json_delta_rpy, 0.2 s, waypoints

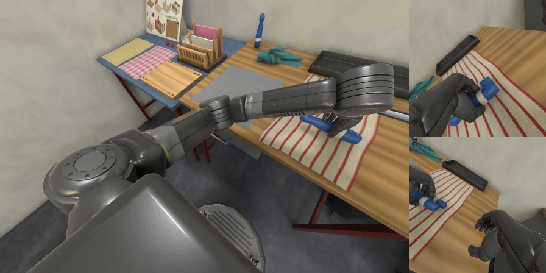R 498 -279 914, 0 17 -99, 100 -1 0, 42, tips 15 18 124, 21 75 126, 4 75 126, -12 76 122, -27 78 109. L 550 -72 851, -1 -7 -100, -98 20 0, 20, tips 15 -28 124, 21 -64 125, 3 -62 125, -13 -62 121, -27 -59 110. Base. Head 40 49. Camera 140 48 1237, 35 42 -84, 63 -76 -12

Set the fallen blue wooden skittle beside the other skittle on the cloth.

{"right": {"position": {"x": 0.1, "y": -0.2, "z": -0.2}, "rotation": {"roll": -0.1, "pitch": -0.1, "yaw": 0.0}, "thumb": {"thumb_x": -0.1, "thumb_y": 0.1, "thumb_z": 0.0}, "index": {"index_x": -0.1, "index_y": 0.0, "index_z": 0.4}, "middle": {"middle_x": 0.0, "middle_y": 0.2, "middle_z": 0.0}, "ring": {"ring_x": 0.0, "ring_y": 0.1, "ring_z": 0.0}, "little": {"little_x": 0.1, "little_y": 0.2, "little_z": 0.0}}, "left": {"position": {"x": -1.0, "y": 1.4, "z": 0.8}, "grip": 0.06, "thumb": {"thumb_x": 1.1, "thumb_y": -12.8, "thumb_z": -3.7}, "index": {"index_x": -0.9, "index_y": 7.9, "index_z": -2.1}, "middle": {"middle_x": 0.8, "middle_y": 5.5, "middle_z": -2.0}, "ring": {"ring_x": 0.0, "ring_y": -0.3, "ring_z": -0.1}, "little": {"little_x": 0.1, "little_y": -0.1, "little_z": 0.0}}, "base": {"forward": 0.0, "left": 0.1, "turn_left": 0.0}}
